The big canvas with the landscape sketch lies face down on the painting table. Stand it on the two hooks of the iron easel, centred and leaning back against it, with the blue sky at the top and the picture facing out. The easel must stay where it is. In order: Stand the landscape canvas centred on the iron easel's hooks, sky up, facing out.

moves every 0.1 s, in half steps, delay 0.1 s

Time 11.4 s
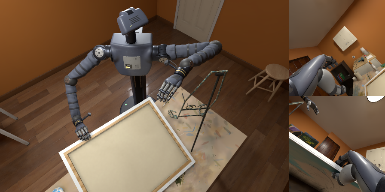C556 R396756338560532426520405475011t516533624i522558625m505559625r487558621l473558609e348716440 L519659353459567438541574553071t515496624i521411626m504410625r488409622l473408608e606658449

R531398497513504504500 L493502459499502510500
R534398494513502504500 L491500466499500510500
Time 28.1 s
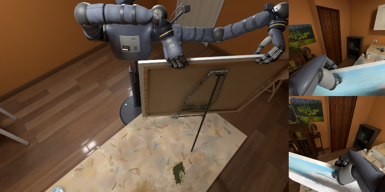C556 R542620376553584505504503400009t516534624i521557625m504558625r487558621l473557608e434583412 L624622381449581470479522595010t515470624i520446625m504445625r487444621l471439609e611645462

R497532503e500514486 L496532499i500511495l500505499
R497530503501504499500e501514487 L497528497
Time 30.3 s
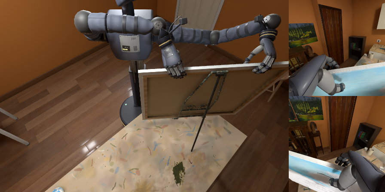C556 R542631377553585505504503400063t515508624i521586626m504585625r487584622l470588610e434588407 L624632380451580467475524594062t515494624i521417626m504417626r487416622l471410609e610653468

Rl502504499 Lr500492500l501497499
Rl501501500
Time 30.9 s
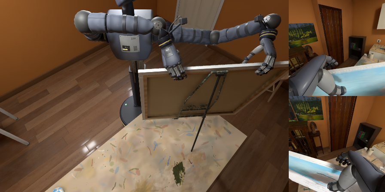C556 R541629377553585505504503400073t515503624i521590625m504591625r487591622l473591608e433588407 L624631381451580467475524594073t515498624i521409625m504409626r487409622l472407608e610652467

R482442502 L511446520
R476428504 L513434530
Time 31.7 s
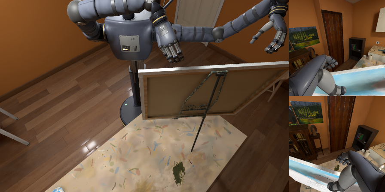C556 R534605381553585505504503400073t515503624i521590625m504591625r487591622l473592608e428579414 L629611397451580467475524594074t515498624i521409625m504409626r487409622l472407608e611643463

R496490504
L497500503
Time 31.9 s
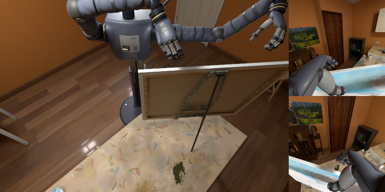C556 R534604382553584505504503400073t515503624i521590625m504591625r487591622l473592608e428578416 L629611399451580467475524594074t515498624i521409625m504409626r487409622l472407608e611644463

hold
hold
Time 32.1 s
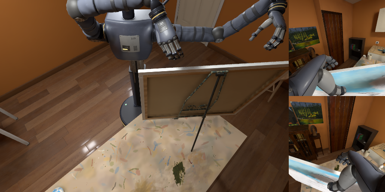C556 R533604382553585505504503400073t515503624i521590625m504591625r487591622l473592608e428578416 L628611399451580467475524594074t515498624i521409625m504409626r487409622l472407608e611644463

hold
hold
L499498501
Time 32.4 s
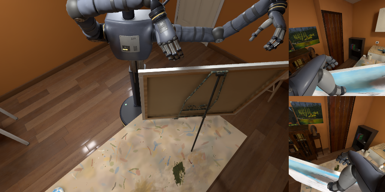C556 R533604382553585505504503400073t515503624i521590625m504591625r487591622l473592608e427578416 L629611399451580467475524594074t515498624i521409625m504409626r487409622l472407608e611644463

L497498500
L497498500
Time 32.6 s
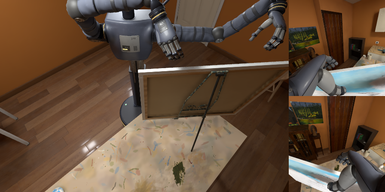C556 R534604382553585505504503400073t515503624i521590625m504591625r487591622l473592608e428578416 L629611399451580467475524594074t515498624i521409625m504409626r487409622l472407608e611644463

hold
hold
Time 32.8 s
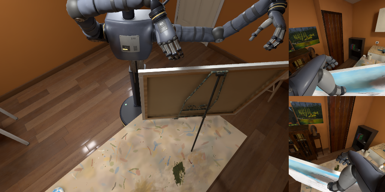C556 R533604382553585505504503400073t515503624i521590625m504591625r487591622l473592608e428578416 L628611399451580467475524594074t515498624i521409625m504409626r487409622l472407608e611644463

hold
hold
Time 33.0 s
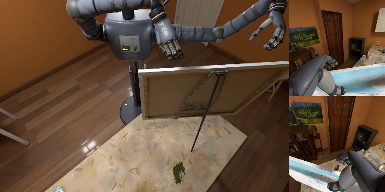C556 R533604382553585505504503400073t515503624i521590625m504591625r487591622l473592608e428578416 L628611399451580467475524594074t515498624i521409625m504409626r487409622l472407608e611644463

hold
hold
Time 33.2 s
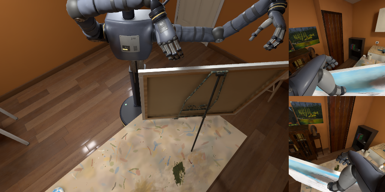C556 R534604382553585505504503400073t515503624i521590625m504591625r487591622l473592608e428578416 L628611399451580467475524594074t515498624i521409625m504409626r487409622l472407608e611644463

hold
hold
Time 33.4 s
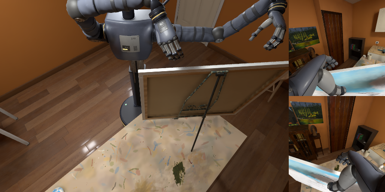C556 R533604382553585505504503400073t515503624i521590625m504591625r487591622l473592608e428578416 L628611399451580467475524594074t515498624i521409625m504409626r487409622l472407608e611644463

done
